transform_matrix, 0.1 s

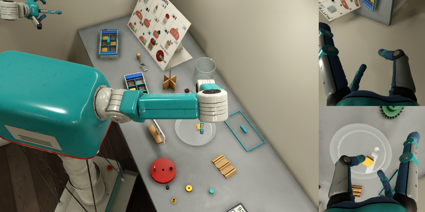R 263 -551 75, 1 0 -100, 27 -96 0, 44, tips 0 -29 123, 90 0 114, 0 28 123, -92 0 112. L 489 259 330, 81 -12 -57, -58 -2 -82, 43, tips 0 28 123, 96 0 108, 0 -28 123, -93 0 111. Base. Camera -517 -553 1272, 54 14 -83, 25 -97 1
right matrix: 0.962 0.275 0.008 0.263 0.275 -0.962 -0.002 -0.551 0.007 0.004 -1.000 0.075; gripper: 0.044; thumb: 0.000 -0.029 0.123; index: 0.090 0.000 0.114; middle: 0.000 0.028 0.123; ring: -0.092 0.000 0.112
left matrix: -0.087 -0.578 0.811 0.489 -0.992 -0.021 -0.122 0.259 0.088 -0.815 -0.572 0.330; gripper: 0.043; thumb: 0.000 0.028 0.123; index: 0.096 0.000 0.108; middle: 0.000 -0.028 0.123; ring: -0.093 0.000 0.111
base: 0.000 0.000 0.000

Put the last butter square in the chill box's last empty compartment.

right matrix: 0.967 0.254 0.007 0.256 0.254 -0.967 -0.002 -0.553 0.006 0.004 -1.000 0.062; index: 0.094 0.000 0.111; middle: 0.000 0.029 0.123; ring: -0.095 0.000 0.110
left matrix: -0.087 -0.579 0.811 0.489 -0.992 -0.022 -0.123 0.259 0.089 -0.815 -0.572 0.330; middle: 0.000 -0.029 0.124; ring: -0.096 0.000 0.108
